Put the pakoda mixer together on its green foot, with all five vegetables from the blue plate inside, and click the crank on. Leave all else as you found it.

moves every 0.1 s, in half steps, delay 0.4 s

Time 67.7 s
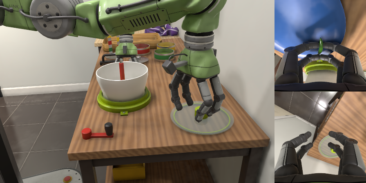C527 R530575371500600500444500583046t518469647i518531647m482531646r482469646e455520388 L483603488497594466600500490007t519513629i518490630m482494629r482506629e408542498

L487396436495522505500
L485404419495528505500
L484412406495532505500
L482424398492534507500
L481430391490536506500
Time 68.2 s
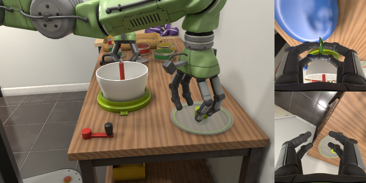C527 R530575372500600500444500583046t518469647i518531647m482531646r482469646e455520388 L482584483494594466599501485006t519512630i518490631m482494630r482506630e409536497

L480442387489536506500
L478452387487536505500
L478470393485534505500
L482490406487530503500
L487520436491520502500
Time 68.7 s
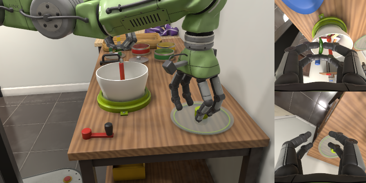C527 R530575371500600500444500583046t518469647i518531647m482531646r482469646e455520388 L478564462482592465592503461006t519512630i518490631m482494630r482506630e415523489

L492546470494510501500
L495564493
L496566501
L497568503
L498564502
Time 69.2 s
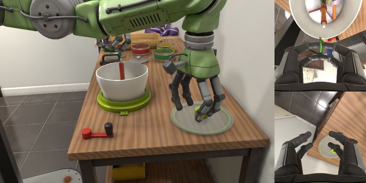C527 R530575371500600500444500583046t518469647i518531647m482531646r482469646e455520388 L473557433467587464576502435006t519512630i518490631m482494630r482506630e421518478

L498556502
L498546502
L498528502
hold
hold
